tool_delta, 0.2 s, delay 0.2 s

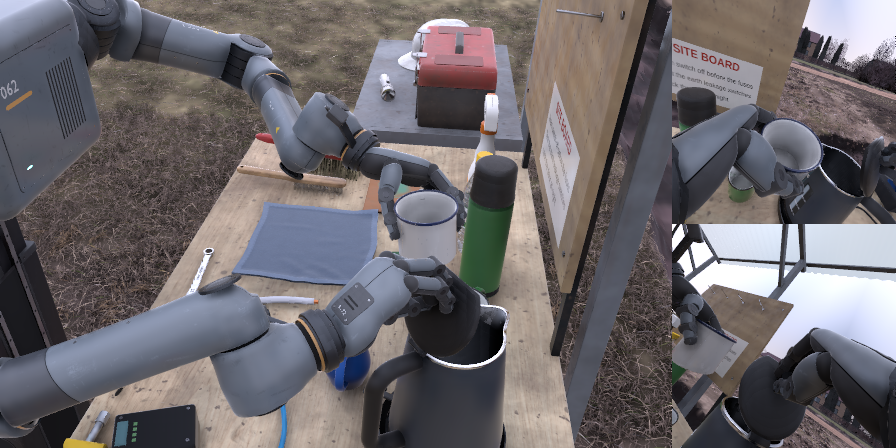R 100 471 548, 75 50 44, 44 -87 23, 5, tips 17 35 123, 24 54 125, 6 61 125, -13 50 121. L 121 494 723, 20 58 -79, -98 5 -20, 74, tips 15 -3 123, 28 -93 125, 6 -95 124, -17 -92 121. Camera 761, 0 56 83, 100 1 0

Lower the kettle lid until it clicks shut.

R500505524534499499495t499529488i499483492m500478486r500500500 L413543494498502494485t504456492i498523500m500514499r500506500
